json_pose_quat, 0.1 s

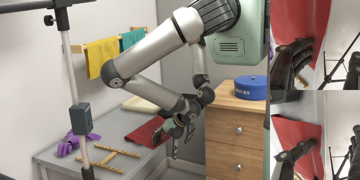R 361 -70 767, 65 1 -76, -76 0 -65, 70, tips 0 -8 141, 23 81 144, 0 80 144, -23 80 144. L 358 96 768, 65 1 -76, -76 -2 -65, 80, tips 0 86 140, 23 -11 147, 0 -12 147, -23 -12 147. Base. Camera -245 1092 1393, 55 -78 -31, -83 -55 -9
{"right": {"position": [0.361, -0.070, 0.767], "rotation": [0.251, -0.663, 0.663, -0.240], "gripper": 0.070, "thumb": [0.000, -0.008, 0.141], "index": [0.023, 0.081, 0.144], "middle": [0.000, 0.080, 0.144], "ring": [-0.023, 0.080, 0.144]}, "left": {"position": [0.358, 0.096, 0.768], "rotation": [0.246, -0.670, 0.656, -0.246], "gripper": 0.080, "thumb": [0.000, 0.086, 0.140], "index": [0.023, -0.011, 0.147], "middle": [0.000, -0.012, 0.147], "ring": [-0.023, -0.012, 0.147]}, "base": [0.000, 0.000, 0.000]}

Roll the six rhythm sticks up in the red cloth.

{"right": {"position": [0.356, -0.070, 0.765], "rotation": [0.249, -0.665, 0.663, -0.238], "gripper": 0.053, "thumb": [0.000, 0.002, 0.136], "index": [0.023, 0.080, 0.144], "middle": [0.000, 0.080, 0.143], "ring": [-0.023, 0.079, 0.144]}, "left": {"position": [0.351, 0.097, 0.766], "rotation": [0.244, -0.671, 0.657, -0.244], "gripper": 0.078, "index": [0.023, -0.010, 0.147], "middle": [0.000, -0.010, 0.147], "ring": [-0.023, -0.010, 0.147]}}
